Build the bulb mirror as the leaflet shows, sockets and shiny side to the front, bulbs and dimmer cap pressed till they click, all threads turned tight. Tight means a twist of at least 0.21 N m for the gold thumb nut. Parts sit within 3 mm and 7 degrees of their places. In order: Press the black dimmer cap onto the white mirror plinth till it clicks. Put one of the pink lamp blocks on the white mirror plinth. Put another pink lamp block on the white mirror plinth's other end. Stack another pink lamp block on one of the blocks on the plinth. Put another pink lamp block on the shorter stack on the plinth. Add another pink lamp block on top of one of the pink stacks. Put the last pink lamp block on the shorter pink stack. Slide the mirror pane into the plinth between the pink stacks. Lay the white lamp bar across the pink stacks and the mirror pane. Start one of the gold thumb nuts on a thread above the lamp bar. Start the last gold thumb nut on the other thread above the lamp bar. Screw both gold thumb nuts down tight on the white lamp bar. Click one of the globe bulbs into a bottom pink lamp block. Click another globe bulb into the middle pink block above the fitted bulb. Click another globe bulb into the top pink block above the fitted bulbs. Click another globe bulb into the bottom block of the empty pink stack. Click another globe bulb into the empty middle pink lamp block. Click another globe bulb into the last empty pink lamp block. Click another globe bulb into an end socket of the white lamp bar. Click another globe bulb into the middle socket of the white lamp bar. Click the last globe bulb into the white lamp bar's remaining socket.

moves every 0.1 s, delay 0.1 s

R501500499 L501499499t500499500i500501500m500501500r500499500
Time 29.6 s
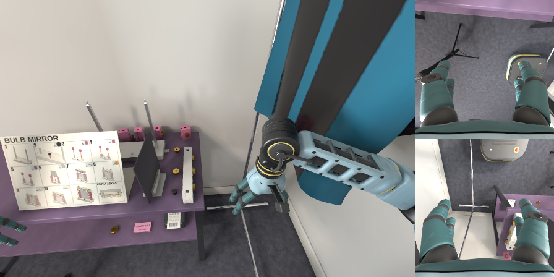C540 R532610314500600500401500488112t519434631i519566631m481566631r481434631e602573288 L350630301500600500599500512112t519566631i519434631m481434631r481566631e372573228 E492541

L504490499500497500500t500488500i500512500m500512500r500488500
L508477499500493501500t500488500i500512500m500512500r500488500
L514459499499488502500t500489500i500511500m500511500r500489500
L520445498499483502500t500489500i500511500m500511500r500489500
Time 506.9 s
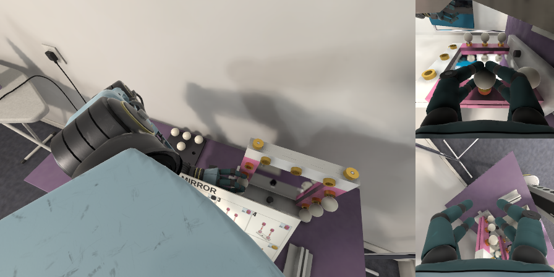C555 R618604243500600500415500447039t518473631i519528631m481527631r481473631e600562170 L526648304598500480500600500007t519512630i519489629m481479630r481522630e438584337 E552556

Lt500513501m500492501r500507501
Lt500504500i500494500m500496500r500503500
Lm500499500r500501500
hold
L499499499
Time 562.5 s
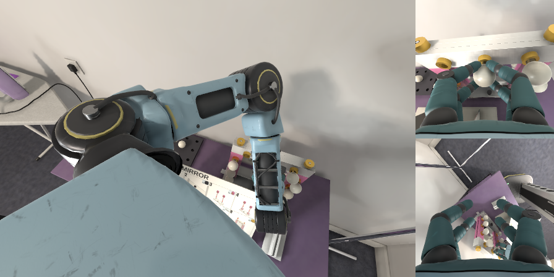C555 R617604244500600500415500447039t518473631i519528631m481527631r481473631e600562171 L550645315529553580591510461007t521509629i519487629m481485630r481514630e519561322 E552556

Lt499504500i500502499m500504498r500497498
Lt499516502i500488502m500489501r500512501
Lt498518502i500485502m500486501r500513501
Lt498517502i500484502m500485501r500513501
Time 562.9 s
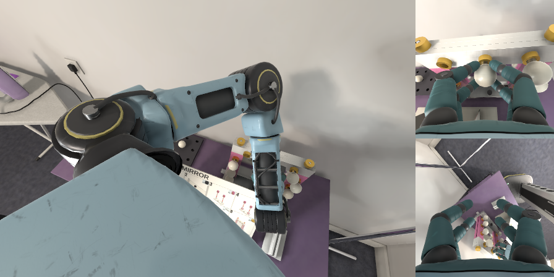C555 R617604244500600500415500447039t518473631i519528631m481527631r481473631e600562170 L550645315529553580591510461021t520519630i519482630m481481630r481520630e519561323 E552556

Lt498507501i500492501m500493501r500507501
Lt499501500i500498500m500498500r500502500
Lt500498500i500501500m500501500
Lr500499500
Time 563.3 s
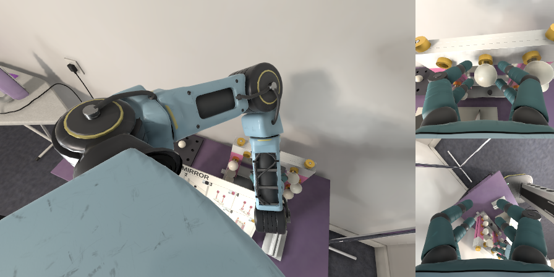C555 R617604243500600500415500447039t518473631i519528631m481527631r481473631e600562170 L550645315528553580591511461042t518529631i519471631m481471631r481528631e519561322 E552556

hold
L498498499t500501500i500499500m500499500r500501500
L496488493
L493477485
L490468480497497500500
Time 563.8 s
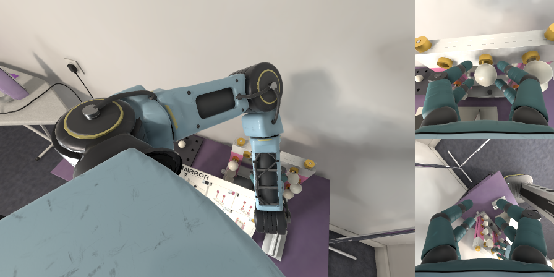C555 R617604243500600500415500447039t518473631i519528631m481527631r481473631e600562170 L550645315528553580591511461040t519528631i519472631m481472631r481528631e520561322 E552556

L488466480492494501500
L488472488484488502500
L487481498478483503500
L487488505474479504500
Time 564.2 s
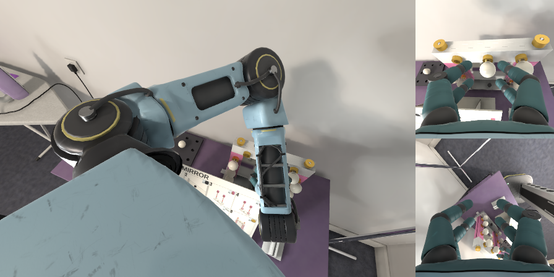C555 R617604243500600500415500447039t518473631i519528631m481527631r481473631e600562170 L546633308523560577593508465042t519529631i519471631m481471631r481529631e518555326 E552556

L487490508474477505500
L484490510475475505500
L480491511477474504500
L472491515480471503500
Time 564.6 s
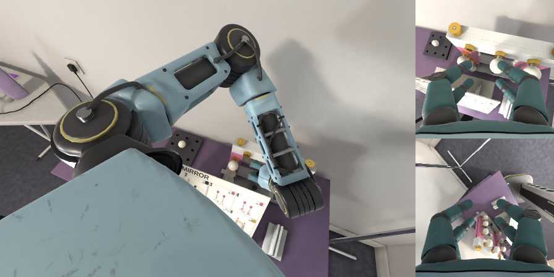C555 R617604243500600500415499447039t518473631i519528631m481527631r481473631e600562170 L542630310501582558599507489042t519529631i519471631m481471631r481529631e507551337 E552556

L465492519484469503500
L456493524488467502500
L450495527492465501500
L446497530496464501500
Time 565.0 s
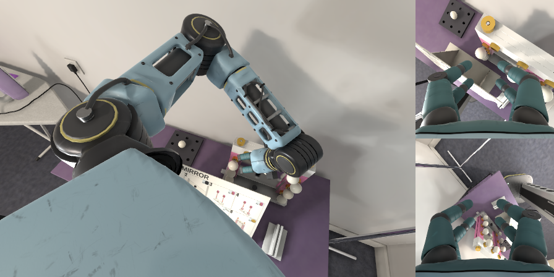C555 R617604243500600500415500447039t518473631i519528631m481527631r481473631e600562170 L530627315481591536597511523042t519529631i519471631m481471631r481529631e490551347 E552556

L444500532500464501500
L446507536503465499500
L449516539506466497500e438501501
L454527544509467493500
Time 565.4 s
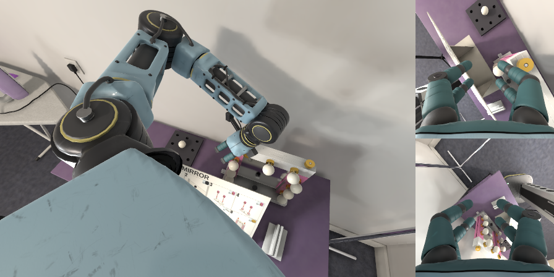C555 R618604243500600500415499447039t518473631i519528631m481527631r481473631e600562170 L512627326469593522579512561042t519529631i519471631m481471631r481529631e468551352 E552556

L460537546512468490500
L467545548514471487500
L473552549515474485500
L477555549515477482500
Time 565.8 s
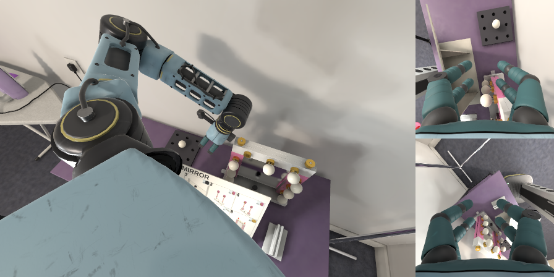C555 R618604243500600500415500447039t518473631i519528631m481527631r481473631e600561170 L499638342471594520550497587042t519529631i519471631m481471631r481529631e449553350 E552556

L479557548514478481500
L480557548513478479500
L481557547512478478500
L480556546511477477500
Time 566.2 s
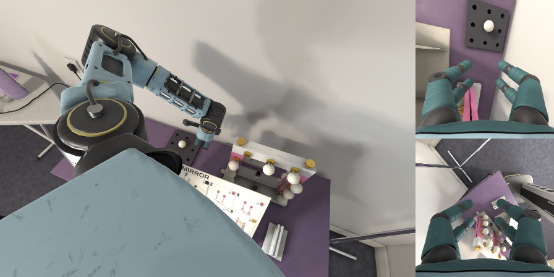C555 R618604243500600500415500447039t518473631i519528631m481527631r481473631e600561170 L492658359485595528520475595042t519529631i519471631m481471631r481529631e442557348 E552556

L479553542509476477500
L477546535507475477500
L476538526506474478500
L474528516505472479500
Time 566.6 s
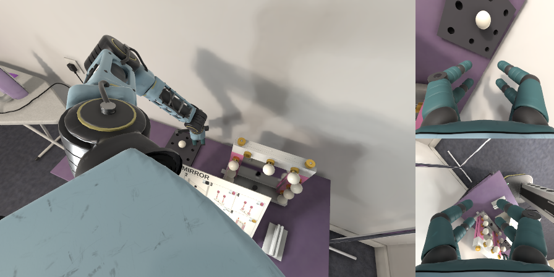C555 R618604243500600500415500447039t518473631i519528631m481527631r481473631e600561170 L486676375501593536484464592042t519529631i519471631m481471631r481529631e442562347 E552556

L474520509504471480500
L473514503503470480500
L474510500502471480500
L473509498501471480500
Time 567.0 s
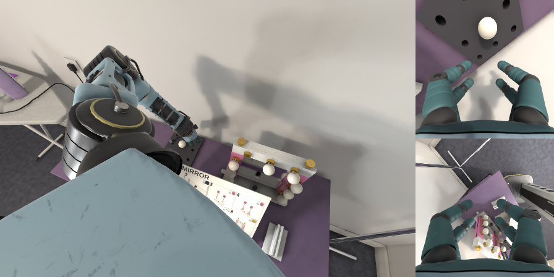C555 R618604243500600499415500447039t518473631i519528631m481527631r481473631e600561170 L477685380510590542445469578042t519529631i519471631m481471631r481529631e440567345 E552556

L473508498500471480500
L474508498500472481500
L477507498500474482500
L481505499500478485500
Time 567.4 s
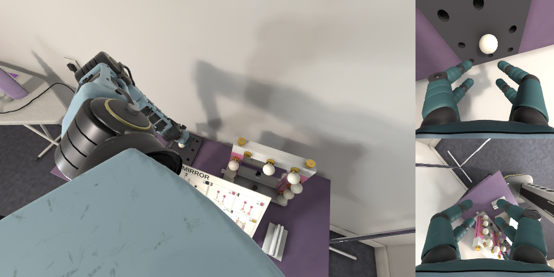C555 R618604243500600499415500447039t518473631i519528631m481527631r481473631e601561170 L468688380515587547417485554042t519529631i519471631m481471631r481529631e435569342 E552556

L485504499500484488500
L491502499500490493500
hold
L499499499500499499500
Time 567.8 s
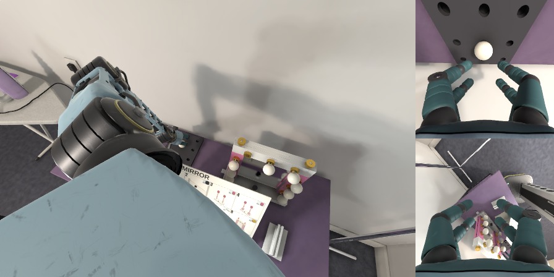C555 R618604243500600499415500447039t518473631i519528631m481527631r481473631e601561170 L463690380518585550406499534042t519529631i519471631m481471631r481529631e433570341 E552556

hold
hold
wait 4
L501499498
hold
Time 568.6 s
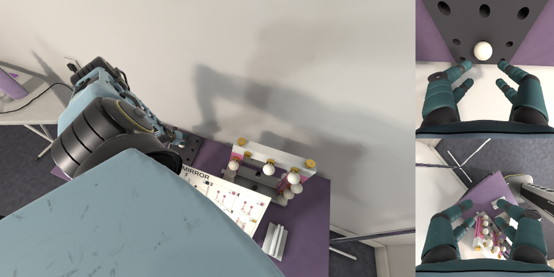C555 R618604243500600499415500447039t518473631i519528631m481527631r481473631e601561170 L463689380518585550406500534042t519529631i519471631m481471631r481529631e433570340 E552556

hold
hold
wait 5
L500509499
L501519498
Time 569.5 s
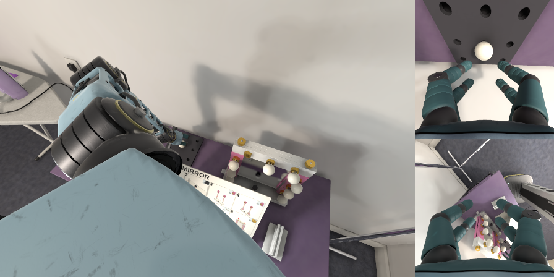C555 R618604243500600499415500447039t518473631i519528631m481527631r481473631e601561170 L463689380518585550406500534042t519529631i519471631m481471631r481529631e433570340 E552556

L501527498
L500527498
L500526498
L499522498
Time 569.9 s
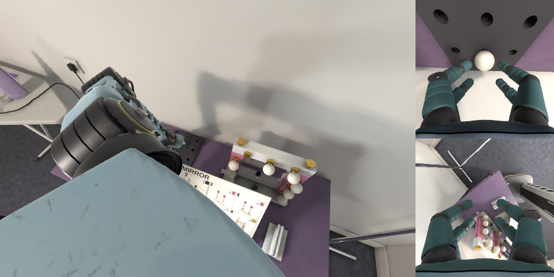C555 R618604243500600499415500447039t518473631i519528631m481527631r481473631e601561170 L463697380518585550406500534042t519529631i519471631m481471631r481529631e436577339 E552556

L499515498
hold
hold
hold
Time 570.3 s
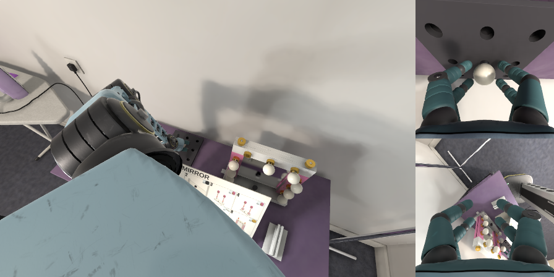C555 R618604243500600499415500447039t518473631i519528631m481527631r481473631e601561170 L463703380518585550406500534042t519529631i519471631m481471631r481529631e439583337 E552556

Lt500495500i500505500m500505500r500495500
hold
Lt500495500i500505500m500505500r500495500
Lt500495500i500505500m500505500r500495500
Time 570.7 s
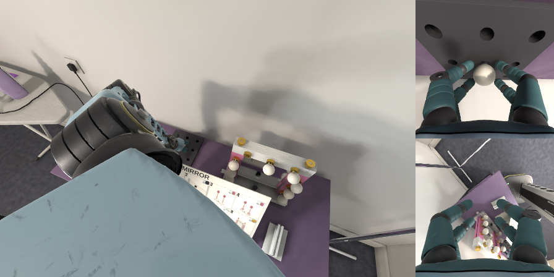C555 R618604243500600499415500447039t518473631i519528631m481527631r481473631e601561170 L463703380518585550406500534034t519525631i519475631m481475631r481525631e439583337 E552556

Lt500495500i500505500m500505500r500495500
Lt500495500i500505500m500505500r500495500
Lt500495500i500505500m500505500r500495500
Lt500495500i500505500m500505500r500495500
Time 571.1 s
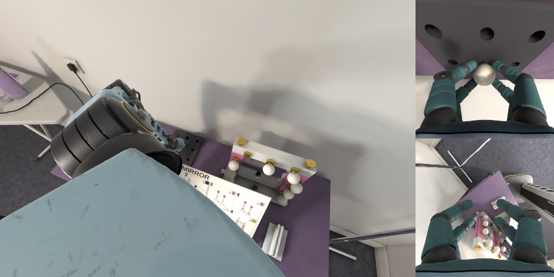C555 R618604243500600499415500447039t518473631i519528631m481527631r481473631e601561170 L463703380518585550406500534023t519519631i519480631m481480631r481520631e439583337 E552556

Lt500495500i500505500m500505500r500495500
Lt500500499i500505500m500500499r500499500
Lt500497498i500505498m500505498r500496498
Lt500493497i500510496m500512496r500490496
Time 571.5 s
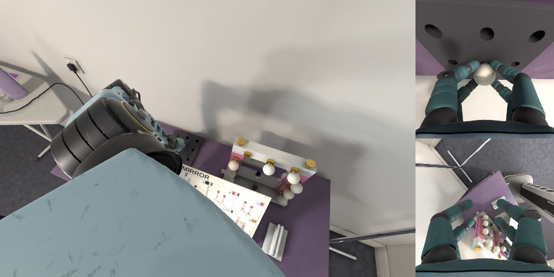C555 R618604243500600499415500447039t518473631i519528631m481527631r481473631e601561170 L463703380518585550406500534017t519516631i519483632m481482631r481517631e439583337 E552556

Lt500489496i500515493m500517493r500484493
Lm500516494r500484494
hold
hold
L500485499
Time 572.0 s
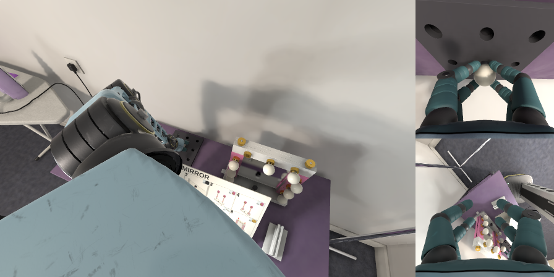C555 R618604243500600499415500447039t518473631i519528631m481527631r481473631e601561170 L463703380518585550406500534013t519514630i519485630m481485630r481516630e439583337 E552556

L501470499
L503455497501504503500
L507450494501509507500
L513456488502516514500
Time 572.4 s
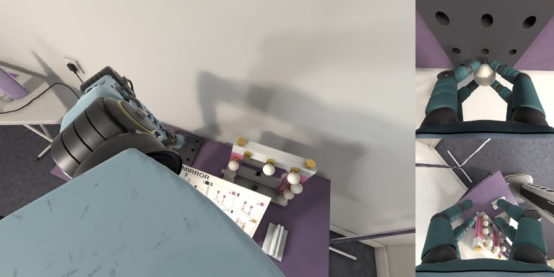C555 R618604243500600499415499447039t518473631i519528631m481527631r481473631e601561170 L464693379517585550407498536013t519514630i519485630m481485630r481516630e435576339 E552556

L518466484503522518500
L521474481503526521500
L522476481503528522500
L521476481502528523500
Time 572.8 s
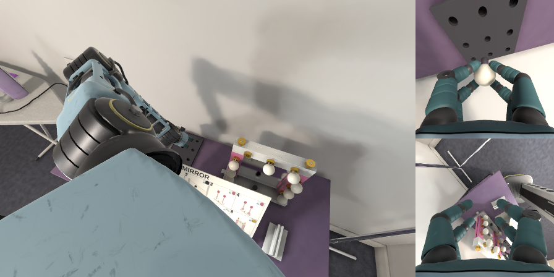C555 R618604244500600499415499447039t518473631i519528631m481527631r481473631e601561170 L470681374512586549421478558013t519514630i519485630m481485630r481516630e432565341 E552556

L521477480502528523500
L521476480501528523500
L522475479500527522500
L523472477499527523500
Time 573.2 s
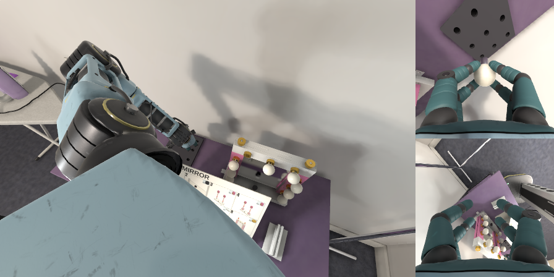C555 R618604243500600499415500447039t518473631i519528631m481527631r481473631e601561170 L477673368504587549453459578013t519514630i519485630m481485630r481516630e431562342 E552556

L525468475498527523500e508496505
L526463471496526524500
L527458468494525524500
L528454463492524525500
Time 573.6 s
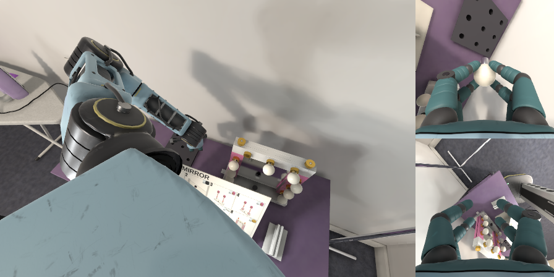C555 R618604243500600499415500447039t518473631i519528631m481527631r481473631e600562170 L485662358495588546492453588013t519514630i519485630m481485630r481515630e433561343 E552556

L530451460491524525500
L531450459491524525500
L531451459492525524500
L530456460493527522500
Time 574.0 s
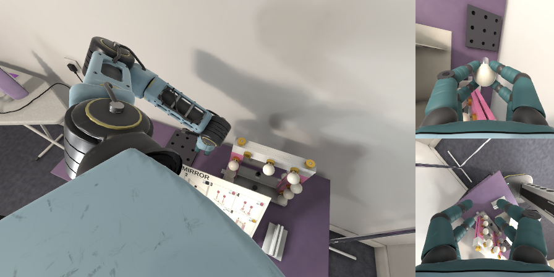C555 R618604243500600499415500447039t518473631i519528631m481527631r481473631e600562170 L495645345481589541531466589013t519514630i519485630m481485630r481515630e440562346 E552556

L529463461495529520500
L527471464498530518500
L525478467500531517500e556508504
L524483469502531516500e560501502
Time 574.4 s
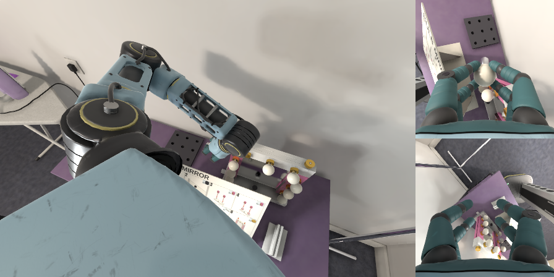C555 R618604243500600499415500447039t518473631i519528631m481527631r481473631e600562170 L504633332475586545566482573013t519514630i519485630m481485630r481515630e455566349 E552556

L523487470503531515500e566490499
L522488471504531516500e571481495
L521489472505531516500e573474489
L521491475505531517500e571471482
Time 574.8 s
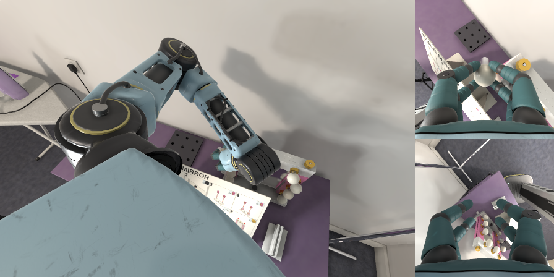C555 R618604243500600499415500447039t518473631i519528631m481527631r481473631e600562170 L512628322478579557591495542013t519514630i519485630m481485630r481515630e477564349 E552556

L521495477504531515500e565466477
L520501484504532512500e555464475
L518509492503533508500e539471479
L517517500502534504500
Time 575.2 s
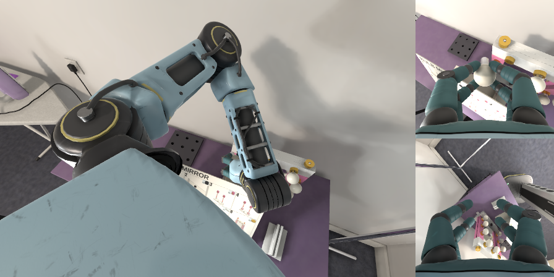C555 R617604243500600500415499447039t518473631i519528631m481527631r481473631e600561170 L520627315490572568599509505013t519514630i519485630m481485630r481515630e500553342 E552556

Re500501501 L515523506502533500500e506498496
L513528508505528497500e506511495
L511531507510522495500
L508529504513514494500
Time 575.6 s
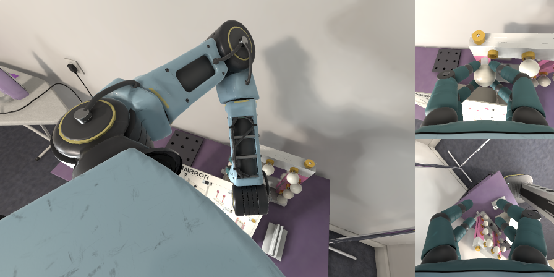C555 R618604243500600500415500447039t518473631i519528631m481527631r481473631e600562170 L526635317515569571594511469013t519514630i519485630m481485630r481516630e506551338 E552556

L506524501512507494500
L502515499508503496500
L500507499
hold
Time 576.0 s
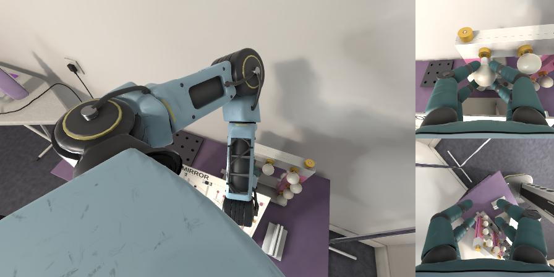C555 R617604243500600500415499447039t518473631i519528631m481527631r481473631e600562170 L529642318526558578592511462013t519514630i519485630m481485630r481516630e512559332 E552556

hold
hold
hold
hold
L499500500t499492497i501514494m501514494r501485494
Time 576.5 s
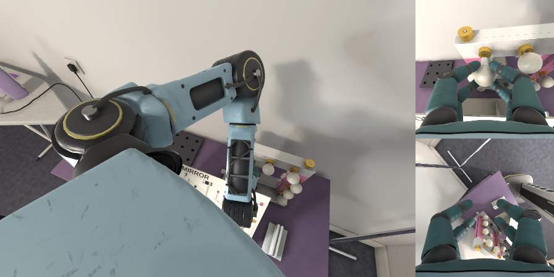C555 R618604243500600500415500447039t518473631i519528631m481527631r481473631e600562170 L529643317526557578592510461013t519514630i519485630m481485630r481516630e513560331 E552556

L498500500
hold
hold
hold
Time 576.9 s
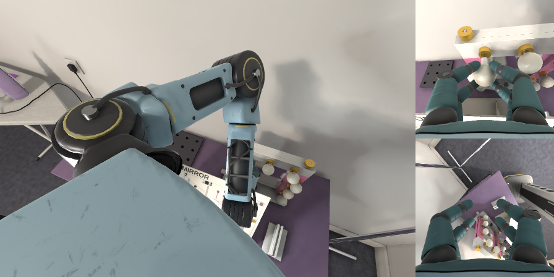C555 R617604243500600500415500447039t518473631i519528631m481527631r481473631e600562170 L529643317526557578592510462013t519514630i519485630m481485630r481515630e512560331 E552556

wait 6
L499502502503500499500
L500504504505501498500
L501505506505501498500
L502504508504501498500
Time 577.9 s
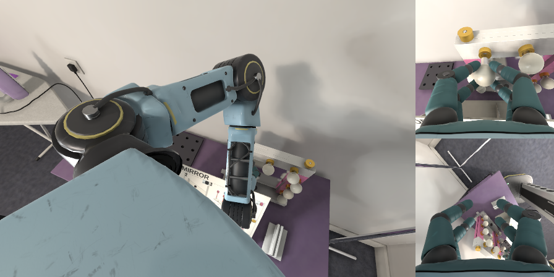C555 R618604243500600500415500447039t518473631i519528631m481527631r481473631e600562170 L529644318527554580592511461013t519514630i519485630m481485630r481515630e513561330 E552556

L502502509
L501500508
L500499506
hold
